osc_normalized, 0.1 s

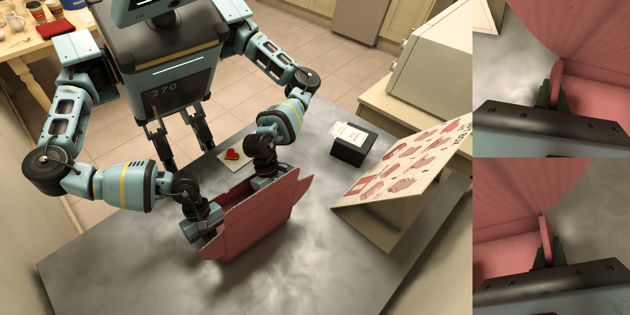R 638 -152 826, 55 3 -83, 6 -100 0, 9. L 626 78 825, 55 4 -83, 6 -100 0, 10. Base. Camera 912 -232 1555, -55 32 -77, 53 85 -3

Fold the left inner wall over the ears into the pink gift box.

[0.000, 0.000, 0.000, 0.000, 0.000, 0.000, 0.87, -0.003, 0.000, 0.013, -0.001, -0.008, 0.003, 0.63, 0.000, 0.000, 0.000]
